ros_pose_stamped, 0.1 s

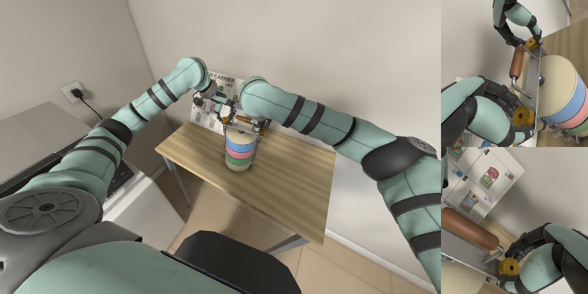R 501 31 235, 0 -1 -100, 91 -41 1, 23, tips 11 21 104, 20 55 105, 6 58 105. L 520 174 234, 0 0 -100, -55 84 0, 22, tips 14 -22 105, 20 -59 106, 5 -56 105. Base. Head 20 47. Camera 86 30 592, 61 23 -76, 34 -94 -1
right_pose: {position: {x: 0.5009, y: 0.0314, z: 0.2349}, orientation: {x: 0.840, y: 0.542, z: 0.000, w: 0.005}}
right_gripper: {position: 0.0226}
right_thumb: {thumb_x: 0.0113, thumb_y: 0.0214, thumb_z: 0.1043}
right_index: {index_x: 0.0198, index_y: 0.0552, index_z: 0.1050}
right_middle: {middle_x: 0.0058, middle_y: 0.0579, middle_z: 0.1053}
left_pose: {position: {x: 0.5203, y: 0.1742, z: 0.2342}, orientation: {x: 0.286, y: -0.958, z: 0.000, w: 0.001}}
left_gripper: {position: 0.0223}
left_thumb: {thumb_x: 0.0139, thumb_y: -0.0224, thumb_z: 0.1046}
left_index: {index_x: 0.0201, index_y: -0.0589, index_z: 0.1056}
left_middle: {middle_x: 0.0055, middle_y: -0.0557, middle_z: 0.1049}
base: {forward: 0.0000, left: 0.0000, turn_left: 0.000}
head: {pan: 0.349, tilt: 0.824}

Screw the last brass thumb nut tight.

right_pose: {position: {x: 0.5002, y: 0.0308, z: 0.2350}, orientation: {x: 0.822, y: 0.570, z: 0.001, w: 0.005}}
right_gripper: {position: 0.0253}
right_thumb: {thumb_x: 0.0114, thumb_y: 0.0200, thumb_z: 0.1043}
right_index: {index_x: 0.0198, index_y: 0.0578, index_z: 0.1050}
right_middle: {middle_x: 0.0058, middle_y: 0.0605, middle_z: 0.1053}
left_pose: {position: {x: 0.5193, y: 0.1730, z: 0.2340}, orientation: {x: 0.318, y: -0.948, z: 0.000, w: -0.003}}
left_gripper: {position: 0.0251}
left_thumb: {thumb_x: 0.0139, thumb_y: -0.0199, thumb_z: 0.1046}
left_index: {index_x: 0.0201, index_y: -0.0603, index_z: 0.1057}
left_middle: {middle_x: 0.0055, middle_y: -0.0564, middle_z: 0.1047}
base: {forward: 0.0000, left: 0.0001, turn_left: 0.000}
head: {pan: 0.347, tilt: 0.823}
